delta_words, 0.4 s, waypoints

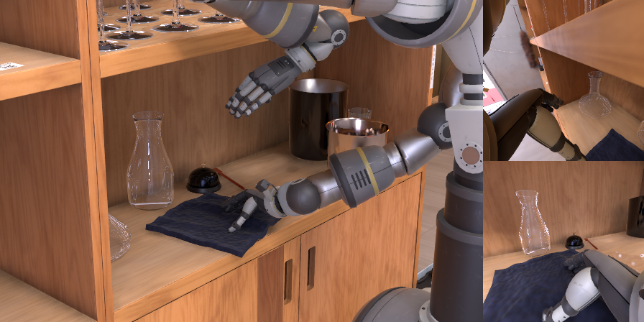R -26 698 1611, -76 65 1, -14 -18 97, 80, tips 13 -3 103, 18 89 104, 3 90 105, -11 89 103, -21 77 90. L 17 402 1479, -40 85 35, 70 4 71, 81, tips 13 10 103, 18 -89 104, 3 -89 105, -11 -90 102, -24 -88 86. Camera 718, 0 33 94, 100 0 0

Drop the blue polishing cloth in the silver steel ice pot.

R down 6 near 1 tipaway 0 open 1t496497499i500500500m500500500r500498501l498497501 L left 1 down 1 tipaway 0
